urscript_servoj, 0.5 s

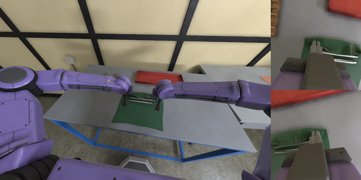R joints 117 33 61 115 -86 -76 109, 531 -89 42, 51 -1 -86, -2 -100 0, 2. L joints 116 40 61 117 -89 -75 103, 535 120 42, 52 -1 -86, -2 -100 0, 2. Torso joints 732. Base. Head 8 48. Camera 128 11 529, 66 9 -74, 14 -99 0
servoj([2.0404, 0.5705, 1.0655, 2.0037, -1.5069, -1.3209, 1.9057]) # right
rq_move(250) # right
servoj([2.0215, 0.6956, 1.0701, 2.0426, -1.5497, -1.3040, 1.7936]) # left
rq_move(250) # left
set_torso([0.732])
set_base([0.000, 0.000, 0.0000])
set_head([0.1376, 0.8374])

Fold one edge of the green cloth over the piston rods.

servoj([2.0690, 0.5853, 1.0065, 2.2397, -1.7608, -1.4105, 2.2410]) # right
rq_move(255) # right
servoj([2.0329, 0.7553, 1.0101, 2.2910, -1.8399, -1.3840, 2.1037]) # left
rq_move(253) # left
set_base([0.000, 0.000, -0.0001])
set_head([0.1376, 0.8363])
